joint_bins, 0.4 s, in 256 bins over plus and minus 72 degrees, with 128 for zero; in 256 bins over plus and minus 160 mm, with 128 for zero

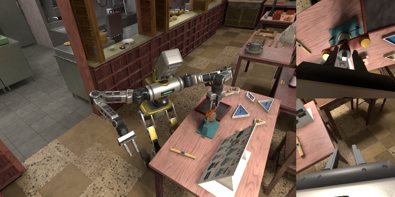R joints 71 113 -77 131 -101 33 17, 393 -402 114, 76 13 -64, 17 -99 0, 38. L joints 117 51 -86 109 -66 107 -126, 378 207 228, 1 0 -100, 13 99 0, 41. Torso joints 299. Base. Camera 1043 -550 1009, -74 31 -60, 42 90 -6

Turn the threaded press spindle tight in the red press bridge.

128 128 128 128 128 128 128 88 135 128 119 128 131 123 211 95 129 128 128 128
